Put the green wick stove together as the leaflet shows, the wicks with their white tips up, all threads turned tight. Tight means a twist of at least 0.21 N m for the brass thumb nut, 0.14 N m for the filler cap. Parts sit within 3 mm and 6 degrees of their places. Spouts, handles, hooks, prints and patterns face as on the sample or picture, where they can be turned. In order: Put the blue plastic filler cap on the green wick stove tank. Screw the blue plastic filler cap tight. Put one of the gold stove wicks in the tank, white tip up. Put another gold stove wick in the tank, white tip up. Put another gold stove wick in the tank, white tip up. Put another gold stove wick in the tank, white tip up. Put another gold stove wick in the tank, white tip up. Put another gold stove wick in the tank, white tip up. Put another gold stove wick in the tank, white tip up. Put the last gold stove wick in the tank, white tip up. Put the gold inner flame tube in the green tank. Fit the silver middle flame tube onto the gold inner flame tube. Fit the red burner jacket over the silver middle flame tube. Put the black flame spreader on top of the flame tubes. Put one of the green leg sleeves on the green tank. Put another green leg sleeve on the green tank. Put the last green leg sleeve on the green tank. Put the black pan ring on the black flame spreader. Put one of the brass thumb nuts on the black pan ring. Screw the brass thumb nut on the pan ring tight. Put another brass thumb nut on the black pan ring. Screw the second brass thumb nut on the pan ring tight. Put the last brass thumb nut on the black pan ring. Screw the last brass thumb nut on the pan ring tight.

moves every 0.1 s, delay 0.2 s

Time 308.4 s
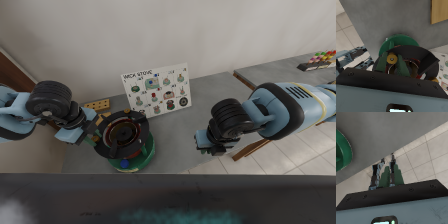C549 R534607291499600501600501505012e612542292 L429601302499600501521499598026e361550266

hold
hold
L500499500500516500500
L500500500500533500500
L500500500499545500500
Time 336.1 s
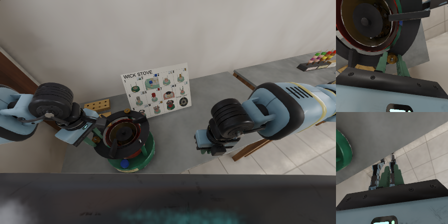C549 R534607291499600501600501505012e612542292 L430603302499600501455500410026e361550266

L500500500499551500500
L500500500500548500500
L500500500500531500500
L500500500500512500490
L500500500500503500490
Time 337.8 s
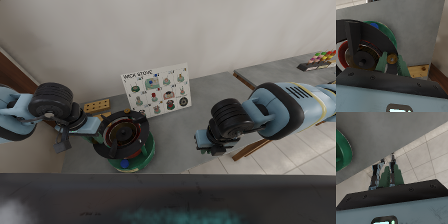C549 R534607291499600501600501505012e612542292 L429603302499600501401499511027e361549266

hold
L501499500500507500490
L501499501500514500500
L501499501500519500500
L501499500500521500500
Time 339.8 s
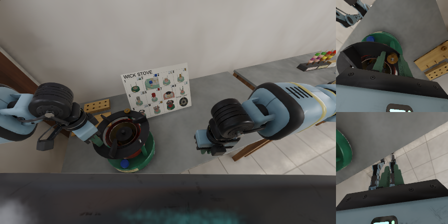C549 R534607291499600501600501505012e612542292 L430603302499600501415499553035e361549266

L500500500500453500500
L500500500500456500500
L500500500500473500500
L500500500500490500500
hold
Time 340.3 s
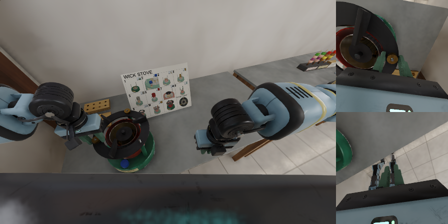C549 R534607291499600501600501505012e612542292 L430603302499600500404499470035e362550266

hold
L500500500500501500484
L499500500500504500500
L499500500500513500500e500496500
L500500500500521500500
L500500500500516500500
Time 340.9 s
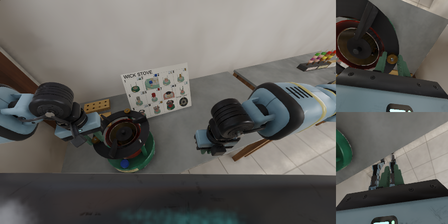C549 R534607291499600501600501505012e612542292 L429603302499600500407499464027e361550266

hold
hold
L500500500500511500500
L501500500500519500500
L501499500500514500500
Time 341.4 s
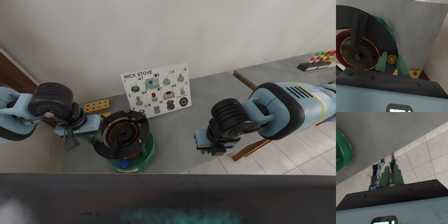C549 R534607291499600501600501505012e612542292 L429603302499600501401499483027e361549266

hold
L500500500500501500500
hold
L500500500500503500500
L501500501500515500490
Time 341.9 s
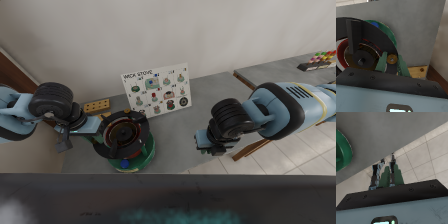C549 R534607291499600501600501505012e612542292 L430603302499600501400499502027e361549266

L501500501500525500500
L501500500500519500500
hold
hold
hold
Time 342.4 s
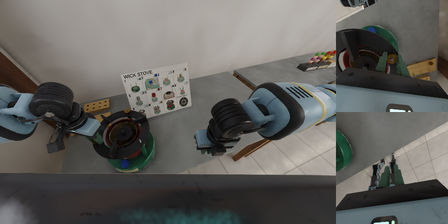C549 R534607291499600501600501505012e612542292 L430603302499600501404499527026e362549266

hold
L501499500500507500500
L501499500500514500500
L501499500500519500500
L501500500500521500500
L501500500500514500500
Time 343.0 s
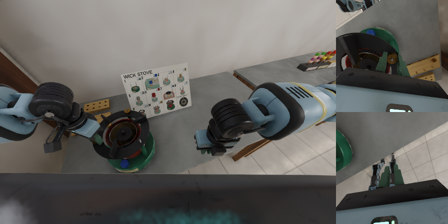C549 R534607291499600501600501505012e612542292 L430603302499600501407499537026e362549266

hold
hold
L500500500500508500500e499496499
L500500499499514500500
L500500499499510500500
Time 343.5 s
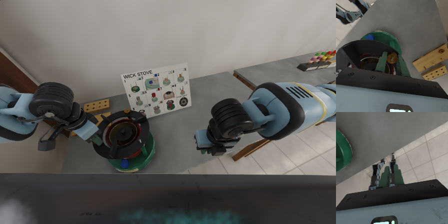C549 R534607291499600501600501505012e612542292 L430602302499600501416498554027e362550266

L500500500500504500500
hold
hold
L500500500500498500510
L500500500500494500508
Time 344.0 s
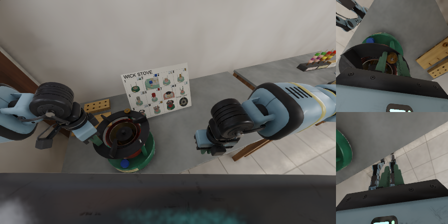C549 R534607291499600501600501505012e612542292 L430603302499600501424499565027e362549266

L500500500500478500500
L500500500500461500500
L500500500500454500500
L500500500501453500500
L500500500501453500500e499498499
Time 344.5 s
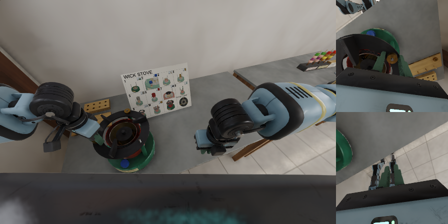C549 R534607291499600501600501505012e612542292 L430603302499600500404499529035e362549266

L500500500500456500500
L500500500500472500500
L500500500500490500500
hold
hold
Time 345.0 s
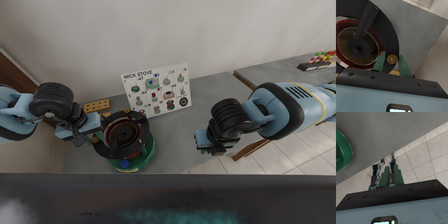C549 R534607291499600501600501505012e612542292 L430603302499600501408499461035e361549266

L500500500500501500484
L499500500500504500500
L499500500500514500500
L500500500500522500500
L500500500500516500500
hold
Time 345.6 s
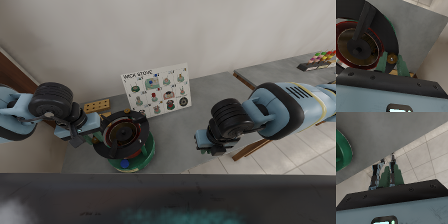C549 R534607291499600501600501505012e612542292 L429603302499600501405499470027e361549266

hold
L500500500500511500500
L500500500500520500490
L500500500500515500500
L500500500500506500500
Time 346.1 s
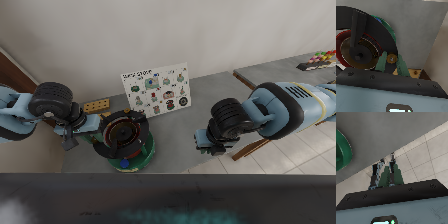C549 R534607291499600501600501505012e612542292 L429603302499600501401499489028e361549266

hold
hold
hold
hold
L500500499500516500500
L500500499499529500500
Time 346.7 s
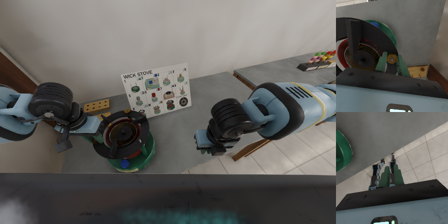C549 R534607291499600501600501505012e612542292 L429603302499600501400499503027e361549266

L500500500499522500500
hold
hold
hold
L500500500501507500500
